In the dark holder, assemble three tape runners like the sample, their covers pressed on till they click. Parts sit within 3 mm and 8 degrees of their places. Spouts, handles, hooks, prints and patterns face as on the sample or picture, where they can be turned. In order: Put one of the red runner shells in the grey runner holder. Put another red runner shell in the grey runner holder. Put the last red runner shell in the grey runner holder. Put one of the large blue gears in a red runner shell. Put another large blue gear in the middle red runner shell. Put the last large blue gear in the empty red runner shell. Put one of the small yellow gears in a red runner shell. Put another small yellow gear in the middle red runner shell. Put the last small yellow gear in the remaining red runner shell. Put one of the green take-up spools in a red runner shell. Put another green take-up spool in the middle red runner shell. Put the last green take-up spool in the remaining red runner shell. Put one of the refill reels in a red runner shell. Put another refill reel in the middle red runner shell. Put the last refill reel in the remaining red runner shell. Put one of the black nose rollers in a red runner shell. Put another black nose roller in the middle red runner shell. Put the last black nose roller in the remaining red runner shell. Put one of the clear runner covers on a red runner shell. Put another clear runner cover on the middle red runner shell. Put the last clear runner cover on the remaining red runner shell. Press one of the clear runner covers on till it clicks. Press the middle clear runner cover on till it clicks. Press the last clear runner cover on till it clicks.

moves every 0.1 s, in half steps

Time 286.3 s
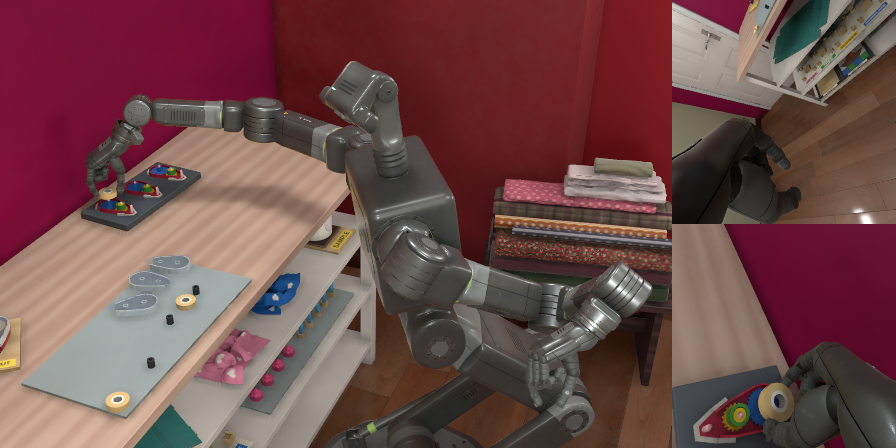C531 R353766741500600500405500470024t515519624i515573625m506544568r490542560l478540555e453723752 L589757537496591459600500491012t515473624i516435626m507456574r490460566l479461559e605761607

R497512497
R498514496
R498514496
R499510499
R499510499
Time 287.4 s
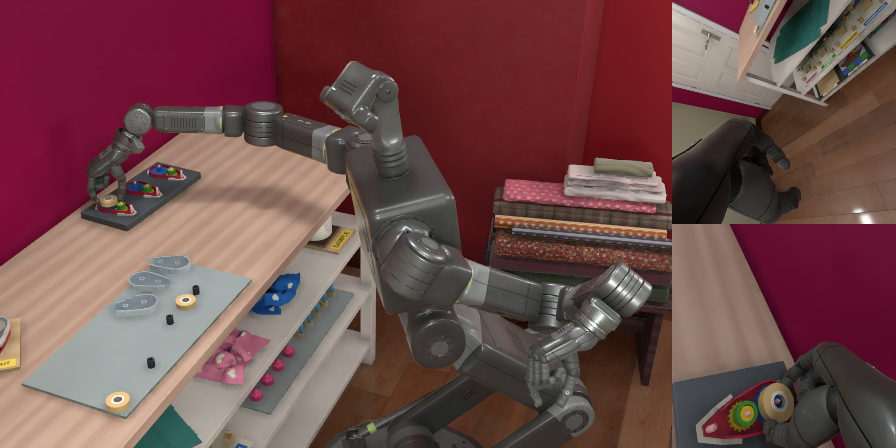C531 R353771741500600500405500470024t515519624i515572625m506544568r490542560l478540555e453726751 L589757537496591459600500491012t515473624i516435626m507456574r490460566l479461559e605761607

hold
R500500497
R500502494
R500502494
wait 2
Rt499505500i501495500
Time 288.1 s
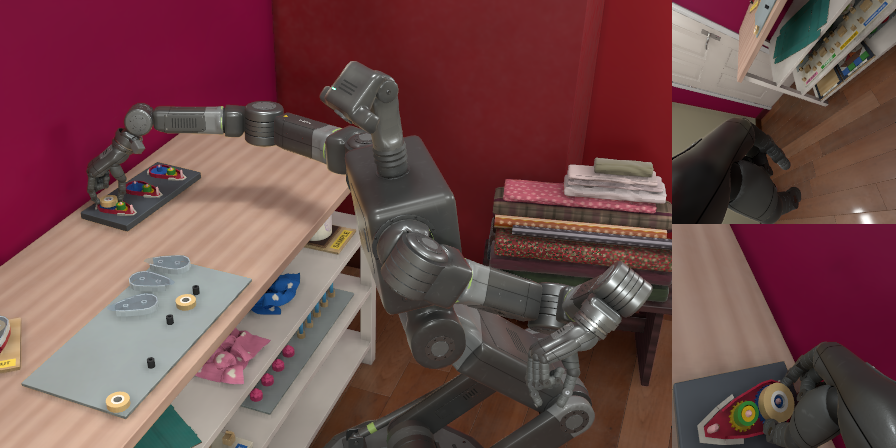C531 R353771741499600500404500470024t515519624i514573625m506544568r490542560l478540555e453726752 L589757537496591459600500491012t515473624i516435626m507456574r490460566l479461559e605761607

Rt500502500i501498500
Rt500499500i500501500
hold
Rt500498500i500502500
Rt500498500i500503500
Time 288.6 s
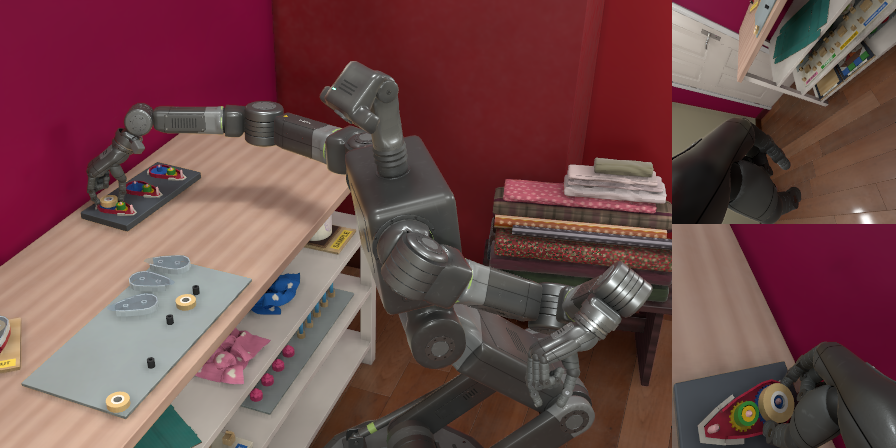C531 R353771740500600500404500470026t515517624i514573625m506544568r490542560l478540555e453726752 L589757537496591459600500491012t515473624i516435626m507456574r490460566l479461559e605761607

Rt500497500i500504500
Rt501497500i500504500
R499500499i500502500
R499492499
R499482499t501496500i500502500
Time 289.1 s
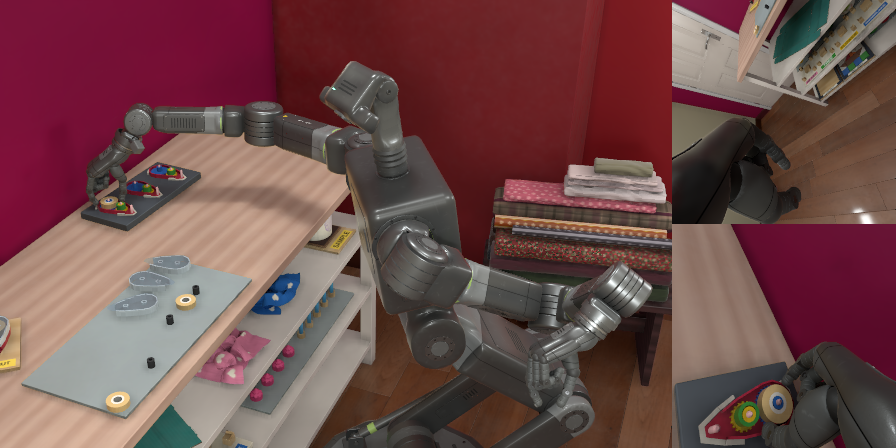C531 R353771740500600500405500470031t516515624i514577625m506544568r490542560l478540555e453726752 L589757537496591459600500491012t515473624i516435626m507456574r490460566l479461559e605761607

R500468494t500498500m500499503r500500502l500500502
R502462486499500499500t499500500m500499505r500498503
R507466466499498499500i501501500r500498503l500500503
R512474441497496500500m500500503r500499503
R519488415497496497500e509488508
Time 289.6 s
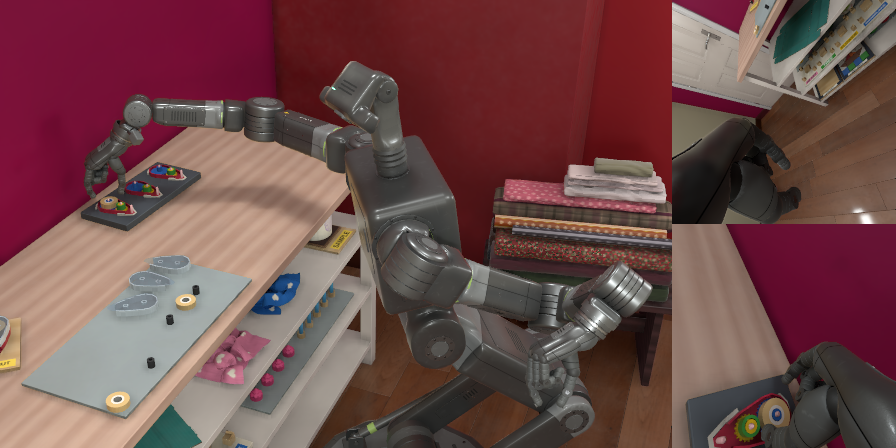C531 R355763734500600499405500469033t515513624i515580625m506543573r490540564l478540558e453723752 L589757537496591459600500491012t515473624i516435626m507456574r490460566l479461559e605761607

R524496398497498497500r500500502l501500501
R526498387496498499500m500500501
R528500385496498499500
R529500384497496497500l500499501
R529500384497496497500e485492481
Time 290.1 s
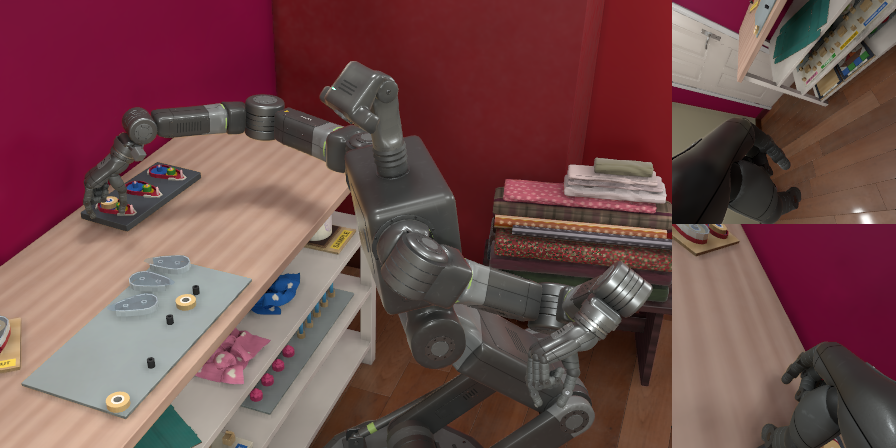C531 R362763707501600496406500467033t515514624i515580625m506543574r490540566l479540559e453722752 L589757537496591459600500491012t515473624i516435626m507456574r490460566l479461559e605761607

R529500384496496499500e479490476
R528500385e477492472
R528500385497498497500e474496463
R526500384497496497500e471496455
R528500385496496499500e472496456
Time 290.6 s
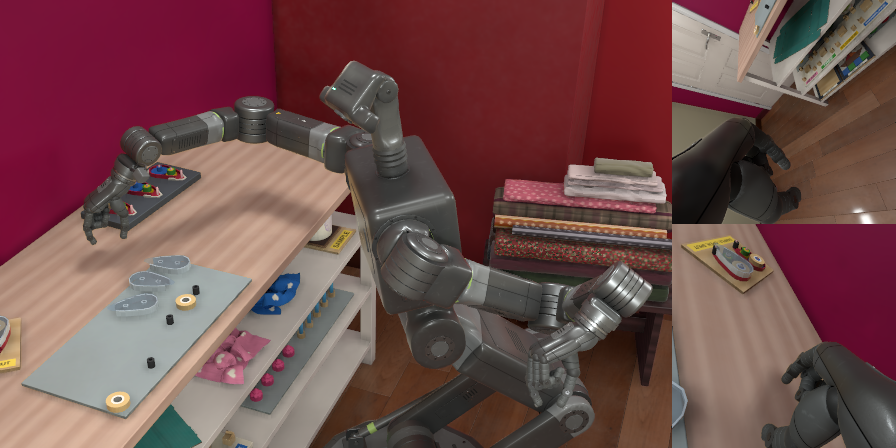C531 R369763678503600493407500464033t515514624i515580625m506543574r490540566l479539560e447720744 L589757537496591459600500491012t515473624i516435626m507456574r490460566l479461559e605761607

R528502385496496499500e469496448
R528500385e470496444
R528498385496498499500e470494438
R529502387497498497500
R528500385497496497500
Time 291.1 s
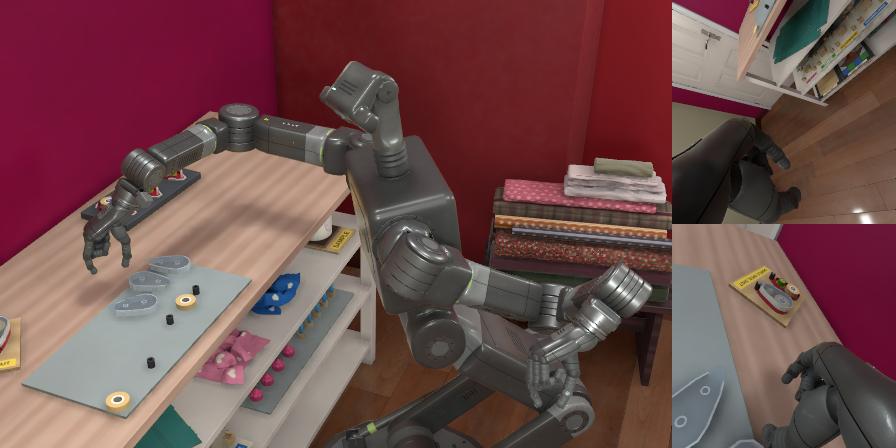C531 R377763648504599490407500462033t515514624i515580625m506543574r490540566l479539560e439719729 L589757537496591459600500491012t515473624i516435626m507456574r490460566l479461559e605761607

R528498385496496499500
R528500385496496499500e480496423
R528500388496498499500e483492417
R528498385496498499500e487494413
R528500388496498499500e491500411
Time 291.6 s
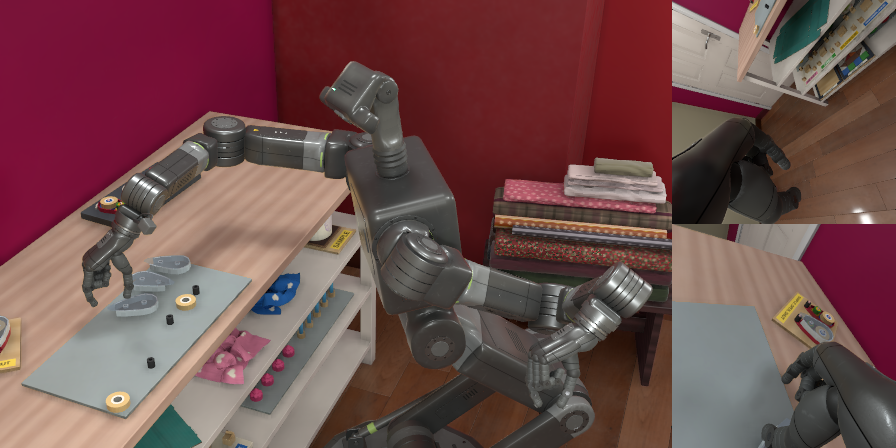C531 R384763619506599487409500459033t515514624i515580625m506543574r490540566l479539560e434718708 L589757537496591459600500491012t515473624i516435626m507456574r490460566l479461559e605761607

R528500388496496499500e495500404
R528500388e502500402
R528498388496496499500e507502399
R528500388e514504397
R526502387496498499500e522504394
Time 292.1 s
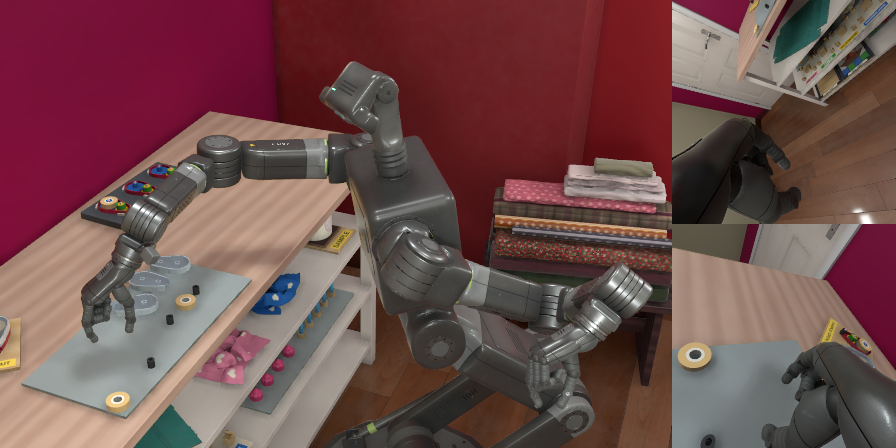C531 R391763590508599485410500457033t515514624i515580625m506543574r490540566l479539560e435719683 L589757537496591459600500491012t515473624i516435626m507456574r490460566l479461559e605761607

R528510388496498499500e531508391
R527516392496496499500e539514393
R525522407e543518404
R519524425496498499500e540518420
R510520453
